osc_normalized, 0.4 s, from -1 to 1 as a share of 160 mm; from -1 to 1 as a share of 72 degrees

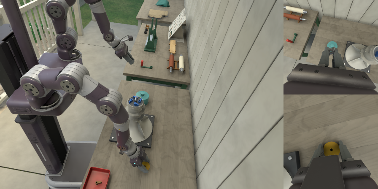R 531 -284 20, 56 -12 -82, -21 -98 0, 52. L 421 241 361, 61 9 -79, -3 -99 -14, 17. Base. Camera 424 -764 988, 6 74 -67, 100 -1 8

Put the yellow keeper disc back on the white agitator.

[-0.002, 0.010, 0.156, 0.000, 0.001, 0.004, 0.09, 0.000, 0.000, 0.000, 0.000, 0.000, 0.000, 1.00, 0.000, 0.000, 0.000]
